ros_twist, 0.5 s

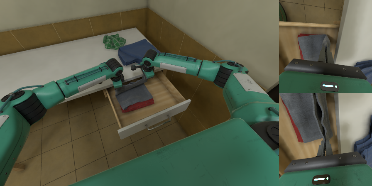R 683 -269 823, 26 3 -97, 96 8 26, 4. L 668 -75 827, 26 -1 -97, 97 -3 26, 4. Base. Head -20 52. Camera 127 -28 1427, 58 -21 -79, -34 -94 0

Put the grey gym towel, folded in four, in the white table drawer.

right_twist: {linear: {x: -0.066, y: -0.007, z: -0.055}, angular: {x: 0.01, y: -0.10, z: 0.00}}
right_gripper: {position: 0.005}
left_twist: {linear: {x: -0.069, y: -0.008, z: -0.054}, angular: {x: 0.00, y: -0.11, z: 0.00}}
left_gripper: {position: 0.004}
cmd_vel: {linear: {x: 0.000, y: 0.000}, angular: {z: 0.000}}
head: {pan: 0.00, tilt: 0.00}
